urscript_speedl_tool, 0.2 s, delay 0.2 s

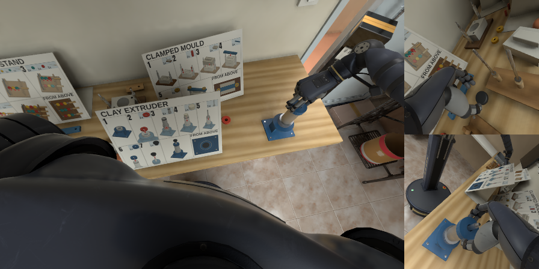R 362 557 340, 0 100 0, -95 0 -31, 49, tips 16 15 124, 24 79 125, 7 79 125, -10 41 57, -21 40 52. L -620 689 232, 0 100 0, -46 0 -89, 45, tips 15 -17 125, 23 -77 126, 6 -77 125, -10 -40 66, -22 -39 59. Base. Head 18 68. Camera 759, 0 93 37, 100 0 0

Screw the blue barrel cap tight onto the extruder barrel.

speedl(in_tool([0.001, 0.003, 0.001, -0.04, -0.02, 1.90]), a=5) # right
rq_move(165) # right
set_thumb([0.000, 0.000, 0.000]) # right
set_index([0.000, 0.000, 0.000]) # right
set_middle([0.000, 0.000, 0.000]) # right
set_ring([0.000, 0.000, 0.000]) # right
set_little([0.000, 0.000, 0.000]) # right
speedl(in_tool([0.000, 0.000, 0.000, 0.00, 0.00, 0.00]), a=5) # left
rq_move(135) # left
set_thumb([0.000, 0.000, 0.000]) # left
set_index([0.000, 0.000, 0.000]) # left
set_middle([0.000, 0.000, 0.000]) # left
set_ring([0.000, 0.000, 0.000]) # left
set_little([0.000, 0.000, 0.000]) # left
set_base([0.000, 0.000, 0.00])
set_head([0.00, 0.00])
